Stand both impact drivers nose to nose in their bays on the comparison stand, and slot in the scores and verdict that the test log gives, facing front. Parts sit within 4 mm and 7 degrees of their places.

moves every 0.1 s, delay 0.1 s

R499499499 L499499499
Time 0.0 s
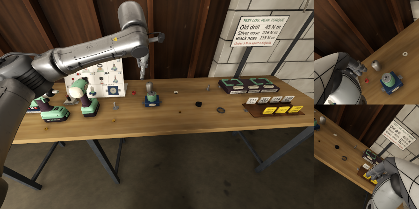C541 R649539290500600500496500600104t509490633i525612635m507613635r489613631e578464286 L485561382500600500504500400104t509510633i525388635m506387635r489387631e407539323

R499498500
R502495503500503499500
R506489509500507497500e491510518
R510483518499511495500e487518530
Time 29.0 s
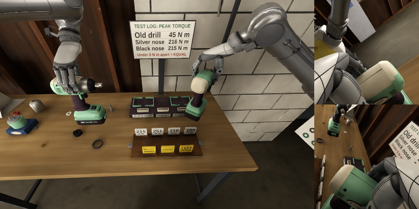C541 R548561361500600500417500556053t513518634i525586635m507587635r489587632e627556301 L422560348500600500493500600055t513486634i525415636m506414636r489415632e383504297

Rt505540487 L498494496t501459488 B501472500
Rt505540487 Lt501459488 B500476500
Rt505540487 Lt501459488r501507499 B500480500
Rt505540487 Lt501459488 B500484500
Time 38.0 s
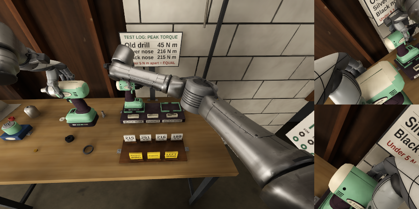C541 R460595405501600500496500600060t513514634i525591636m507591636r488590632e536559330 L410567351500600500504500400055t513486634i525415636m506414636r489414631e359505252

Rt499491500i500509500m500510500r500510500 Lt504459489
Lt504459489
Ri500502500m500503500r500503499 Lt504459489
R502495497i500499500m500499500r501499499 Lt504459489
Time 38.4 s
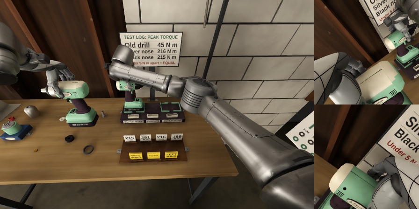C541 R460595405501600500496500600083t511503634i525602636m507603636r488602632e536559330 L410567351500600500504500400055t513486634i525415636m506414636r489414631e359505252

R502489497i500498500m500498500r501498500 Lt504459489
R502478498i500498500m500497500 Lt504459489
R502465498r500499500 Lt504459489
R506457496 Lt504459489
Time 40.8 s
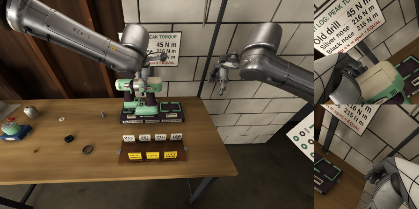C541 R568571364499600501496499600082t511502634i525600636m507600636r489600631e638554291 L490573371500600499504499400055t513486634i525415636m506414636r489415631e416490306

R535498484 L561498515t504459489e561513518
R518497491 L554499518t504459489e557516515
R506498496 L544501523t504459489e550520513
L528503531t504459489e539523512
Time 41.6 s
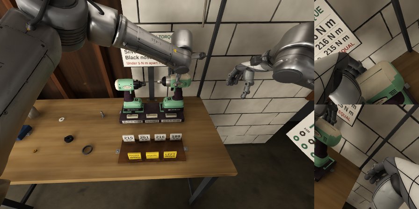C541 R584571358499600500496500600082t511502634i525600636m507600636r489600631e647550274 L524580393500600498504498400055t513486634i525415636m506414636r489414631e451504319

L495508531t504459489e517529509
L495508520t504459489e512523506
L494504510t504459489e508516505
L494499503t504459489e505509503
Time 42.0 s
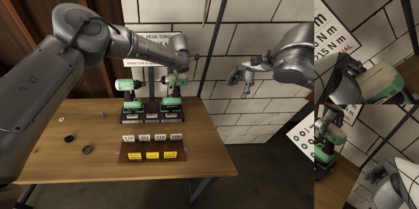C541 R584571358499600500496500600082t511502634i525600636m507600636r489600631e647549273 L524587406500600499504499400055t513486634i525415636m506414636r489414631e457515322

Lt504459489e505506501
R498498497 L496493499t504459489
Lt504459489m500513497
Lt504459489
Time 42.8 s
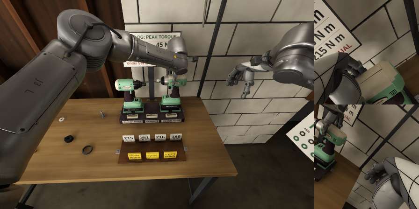C541 R584571358499600500496500600082t511502634i525600636m507600636r489600631e647549274 L523589408500600500504500400055t513486634i525415636m507414636r489414631e457517322

R496499498 L494493498t504459488
L496494498t504459489
Lt504459489
Lt504459489
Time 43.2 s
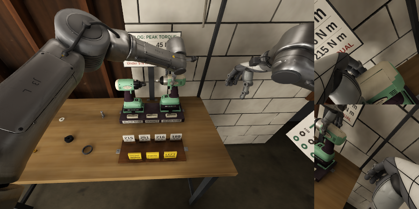C541 R583571358499600500496500600082t511502634i525600636m507600636r489600631e647550274 L522589408500600500504500400055t513486634i525415636m507414636r489414631e456517323

Lt504459488
L499494497t504459488
L499495496t504459488
L499497496501500500500t504459488
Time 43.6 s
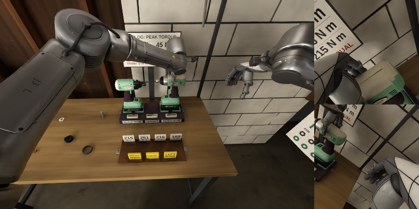C541 R583571358499600500496500600082t511502634i525600636m507600636r489600631e647550274 L522589408500600500504500400055t513486634i525415636m507414636r489414631e456517323

L500498496t504459488
L500499496t504459488
L500501496t504459488
L499502497t504459488
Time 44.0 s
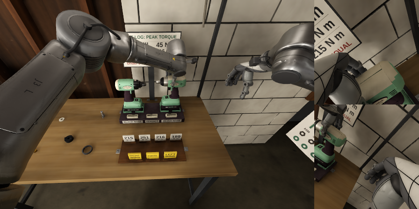C541 R583571358499600500496500600082t511502634i525600636m507600636r489600631e647550274 L523590408500600500504500400055t513486634i525415636m507414636r489414631e456518323

L499503497t504459488
L498501497t504459488
L499500497t504459488
Lt504459488
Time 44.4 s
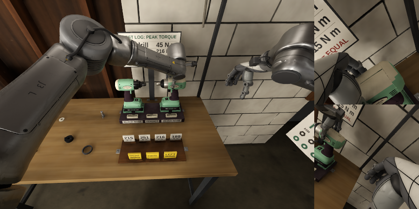C541 R583571358499600500496500600082t511502634i525600636m507600636r489600631e647550274 L523594407500600500504500400055t513486634i525415636m507414636r489414631e457520323

Lt504459488
Lt504459488
Lt504459488
L498499498t503463492i498521496m499512497r500505500
L498499497t501483498i499510499m500506499r500502500e506503500
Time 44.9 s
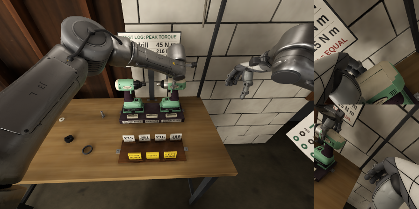C541 R583571358499600500496500600082t511502634i525600636m507600636r489600631e647550275 L523594408500600500504500400055t513486634i525415636m507414636r489414631e457520324

L498499496t500500499i500499500m501500500r500499500
L498499496t500501500m500499500
Lr500499500
Li500501500m499500500
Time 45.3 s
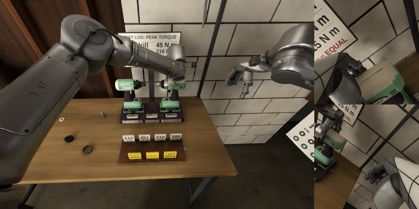C541 R583571359499600500496500600082t511502634i525600636m507600636r489600631e646550275 L523594408500600501504501400059t512488634i525412636m507412636r489413631e457519324

Lt500501500i500499500m500499500r500498500
Lt499505500i500495500m500495500r500495500
Lt499506499i499491499m500491499r500491500
Lt499507499i499490499m500490499r500490500
Lt499506500i500492500m500492500r500491500
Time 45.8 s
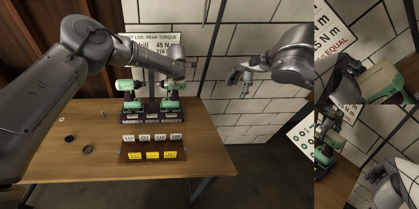C541 R583571359499600500496500600082t511502634i525600636m507600636r489600631e647550275 L523594408500600501504501400069t512492634i525407636m507407636r489407631e457519324

Li500497500m500497500r500496500
Lt500501500i500501500m500501500r500499500
L499497498r500502500
L499493498
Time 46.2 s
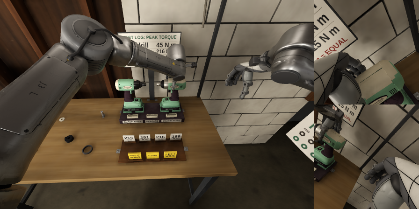C541 R583571359499600500496500600082t511502634i525600636m507600636r489600631e647550275 L523595408500600500504500400080t511497634i525401635m507401635r489399631e457519324

L499483499
L498472499
L498462497
L498457494e503480493
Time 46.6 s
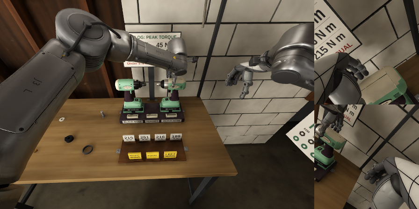C541 R583571359499600500496500600082t511502634i525600636m507600636r489600631e647550275 L523587408500600500504500400080t511497634i525401635m507401635r489401631e457517323

L500462485
L500472476
L500484474
L499492478
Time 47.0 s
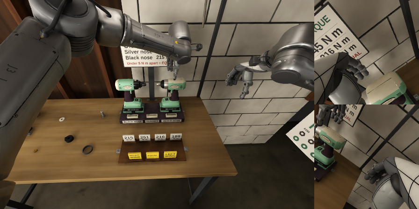C541 R583571359499600500496500600082t511502634i525600636m507600636r489600631e647550275 L523573401500600501504501400080t511497634i525401635m507401635r489401631e454506320

L499498486
L499499493
hold
hold
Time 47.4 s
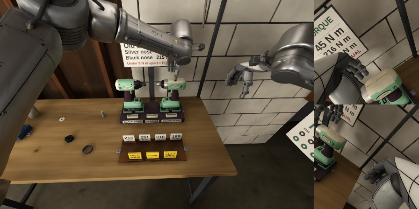C541 R583571359499600500496500600082t511502634i525600636m507600636r489600631e647550275 L523572397500600501504501400080t511497634i525401635m507401635r489401631e452503318

hold
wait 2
L499500499
hold
hold
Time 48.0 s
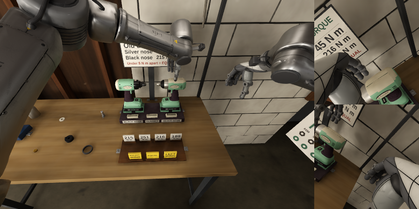C541 R583571359499600500496500600082t511502634i525600636m507600636r489600631e647550275 L524573397500600500504500400080t511497634i525401635m507401635r489401631e452503318

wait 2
Lt500501500i500499500m500503499
Lt499504501i497495501m499518494r499512499
Lt498509500i494491500m498538478r499536487
Lt498511499i493490499m500544455r500551462
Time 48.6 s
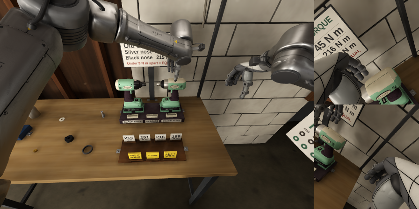C541 R583571359499600500496500600082t511502634i525600636m507600636r489600631e647550275 L524573397500600500504500400079t511499634i524398636m506408633r489404631e452503318

Lt499508499m502529455r501539448
Li497497499r502517461
hold
Lm500500497r500500493
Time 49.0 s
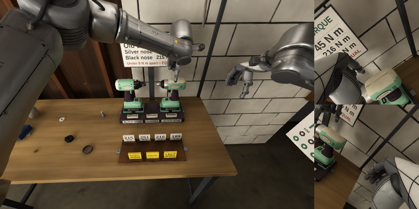C541 R583571359499600500496500600082t511502634i525600636m507600636r489600631e647550275 L524573397500600500504500400073t509510633i517388634m507453583r489457579e452503318

Lr500499495
Lr500499497
hold
L499499497t500496500i500506501
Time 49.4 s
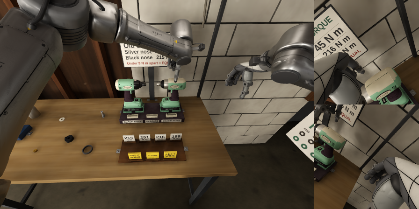C541 R583571359499600500496500600082t511502634i525600636m507600636r489600631e647550275 L524573397500600500504500400074t509510633i516388634m507453580r489457571e452503318

L499500491t501493501i500509501
L499503481t501490501i500511501
L499507467t502490500i500510500e495489495
L497512457t502490500i500510500e493487494
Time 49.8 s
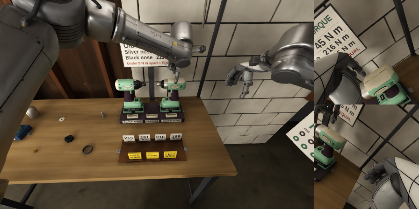C541 R583571359499600500496500600082t511502634i525600636m507600636r489600631e647550275 L524574392500600501504501400059t510501634i516399636m507453580r489457571e451501318

L493520455t501491500i500510500e490491496
L489529457t501491500i500510500
L484537462t502490500i500510500
L481542466t502490500i500511500
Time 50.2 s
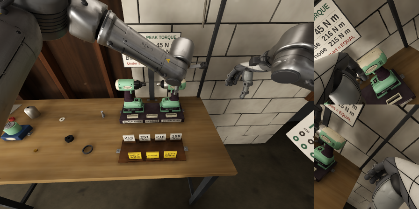C540 R583571359499600500496500600082t511502634i525600636m507600636r489600631e647550276 L521583375500600501504501400040t512489634i516413635m507453580r489457571e446497316

L479543468t501491500i500511500
L480542467t501492500i500511500e490517509
L480542467t501493500i500505500e492519509
L480542467t501492500i500504500e492523510
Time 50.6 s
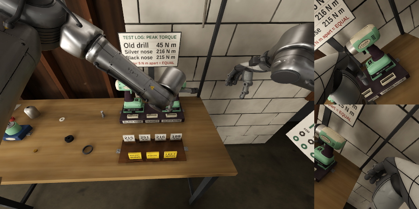C541 R583571359499600500496500600082t511502634i525600636m507600636r489600631e647550275 L514601361500600501504501400022t514477634i516426636m507453580r489457571e440502319

L480543468t500497499i501507498e492527511
L481542470t501485496i503519494m500500497r500500497
L485540475t500499500i499499500m500501500r499500500
L489535482t499499500i499497501m500500501r500500501
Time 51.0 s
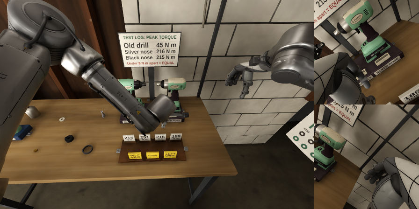C541 R583571359499600500496500600082t511502634i525600636m507600636r489600631e647550276 L506619349500600501504501400004t516466632i518440632m507453579r489457570e436512323

L494525490t500489497i501507498m500500499r500500499e503520506
L497515495t499502501i499496501m500500501r500500501e505512503
L499506498t499505502m500500501r500500501e502506502
hold
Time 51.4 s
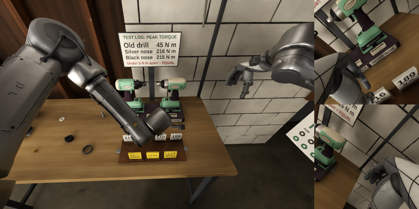C541 R583571359499600500496500600082t511502634i525600636m507600636r489600631e647550275 L504628346500600500504500400005t516465633i517435634m507453580r489457571e437521326

hold
hold
hold
L499499499
hold
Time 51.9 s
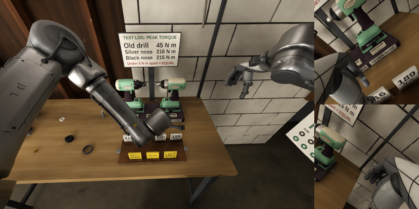C541 R583571359499600500496500600082t511502634i525600636m507600636r489600631e647550275 L504629346500600500504500400013t515470634i516430635m507453581r489457572e436522326

L499499500
hold
hold
L499500499t500498500
L500502498t501495500i500503500
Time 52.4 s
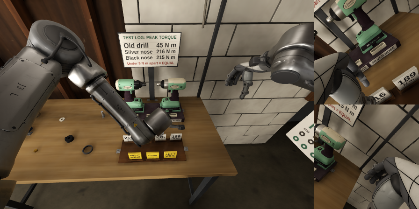C541 R583571359499600500496500600082t511502634i525600636m507600636r489600631e647550275 L504629346500600500504500400013t515470634i516430635m507453581r489457572e436522326

L500505498t501494500i500504500
L499510498t501495500i501504500
L499515498t501495500i501504500
L499516498t501496500i501504500
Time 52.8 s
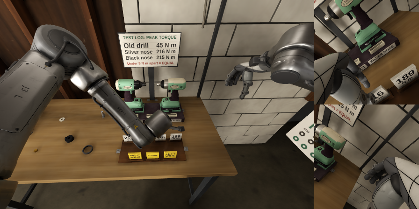C541 R583571359499600500496500600082t511502634i525600636m507600636r489600631e647550276 L504632346500600500504500400004t516464634i517434635m507453580r489457572e437524327

L499513498t501496500i500504500
L499508498t501496500i500504500
Lt501496500i500504500
L499500499t501494498i501506498m500500499r500500499
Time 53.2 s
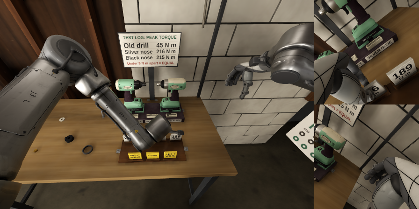C541 R583571359499600500496500600082t511502634i525600636m507600636r489600631e647550275 L504637346500600500504500400000t517460635i517438636m507453580r489457572e437530328

L499500499t502479491i504520491m500500497r500500497
Lt504467483i507532482m500500496
Lt504464481i506535480r500500497
L499498499t504465481i506535480m500500497r500500497
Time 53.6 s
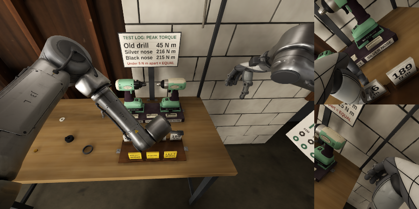C541 R583571359499600500496500600082t511502634i525600636m507600636r489600631e647550275 L504637346500600500504500400000t517457634i518440635m507453577r489457569e437530328

L499495499t504465481m500500497r500500497e502494499
L499488499t504465481m500500497r500500497
L500482501t504465482m500500497r500499497
L503477509t504466482m500500497r500499497
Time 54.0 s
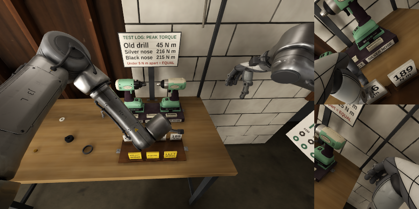C541 R583571359499600500496500600082t511502634i525600636m507600636r489600631e647550275 L504634346500600500504500400000t517457634i518440635m507453573r489456565e437528327

L506475519500500501500t504465482m500500497r500499497
L512478531500500503500t504465482m500500497e514482496
L518483539501501504500t504465482m500500497r500499498e524487497
L524488544502501505500t504465482m500499498r500498499e532496498
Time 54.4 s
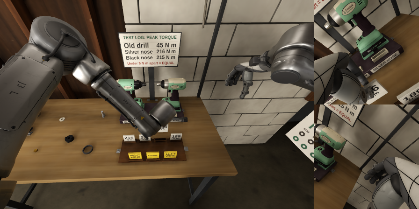C540 R583571359499600500496500600082t511502634i525600636m507600636r489600631e647550276 L508625356497600500504500400000t517457634i518440635m507452570r489455561e439520326

L526492545503500506500t504465482e537504499
L526494545503500507500t504465482m500499499e540510499
L525495544503500506500t504465482e540515499
L520499539503500505500t504465482e534519499
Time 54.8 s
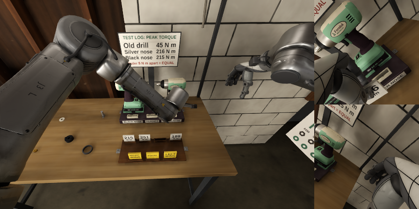C541 R583571359499600500496500600082t511502634i525600636m507600636r489600631e647550275 L518622375488599502503503400000t517457634i518440635m507451568r489453560e453520325

L514502532503500503500t504466482e526521500
L508504521t504466482e517517500
L502504511t504465482e509513501
L499502504t504465482
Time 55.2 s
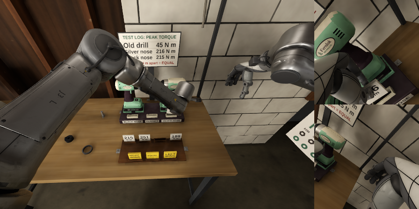C541 R583571359499600500496500600082t511502634i525600636m507600636r489600631e646550275 L524623387484599504503505400000t517457634i518440635m507451568r489453561e463526324

L498500500501500500500t504466482
Lt504466482
Lt504466482
Lt504466482
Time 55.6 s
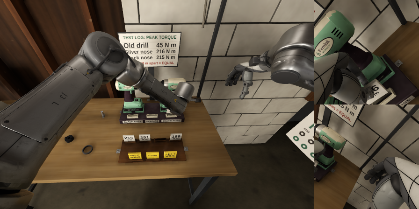C541 R583571359499600500496500600082t511502634i525600636m507600636r489600631e647550275 L524624388484599505503506400000t517457634i518440635m507451568r489453561e464527325

L499500497502500500500t504466482e499506501
L499501495503501500500t504466482e496510503
L498503496t504466482e495511503
L498503498t504466482e496512503
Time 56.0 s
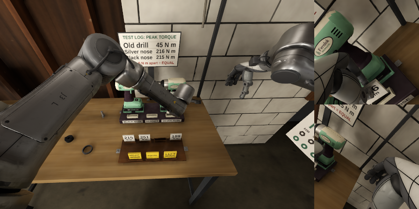C541 R583571359499600500496500600082t511502634i525600636m507600636r489600631e646550275 L524625387484598508503508400000t517457634i518440635m507451568r489453561e463528325

L499504498t504466482e499511502
L500504499t504466482
L502503499t504466482
L502502499t504466482
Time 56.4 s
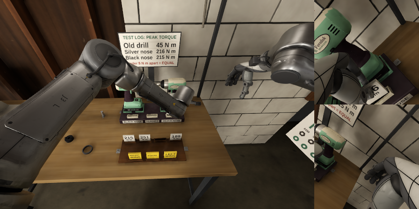C541 R583571359499600500496500600082t511502634i525600636m507600636r489600631e647550275 L524627387484598508503508400000t517457634i518440635m507451568r489453561e462531326

L500503498500499497500t504466482
L496506498500500494500t504466482
L492507499501500490500t504466482
L490505499501500487500t504466482
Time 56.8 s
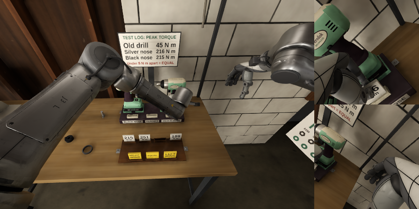C541 R583571359499600500496500600082t511502634i525600636m507600636r489600631e646550276 L524629387489599508503508400000t517457634i518440635m507451568r489453561e460533327

L493503498500500490500t504466482
Lt504466482
Lt504466482
Lt504466482
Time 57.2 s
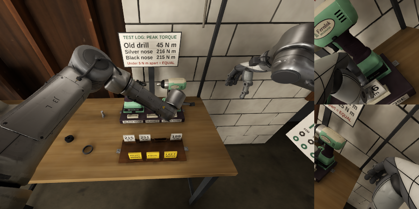C541 R583571359499600500496500600082t511502634i525600636m507600636r489600631e647550275 L523630387500600508504508400000t517457634i518440635m507451568r489453561e452536328

L499499499t503473488i505528486
L498500499t501491497i502510497
Lt500501500i500499500
L499500499
